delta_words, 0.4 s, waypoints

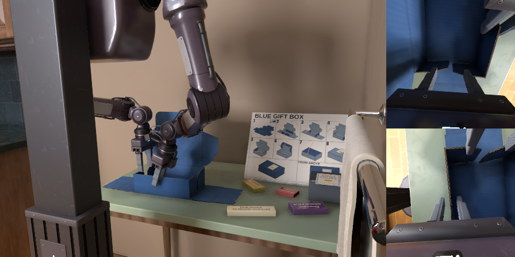R -143 388 1114, -31 94 14, 40 0 92, 26. L -203 361 1224, 0 100 2, -39 2 -92, 58. Base. Camera 1226, -1 17 99, 100 3 0

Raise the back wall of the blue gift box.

R right 11 up 25 near 3 cw 1 open 36 L left 2 down 11 away 2 tipnear 1 open 2 B500500500
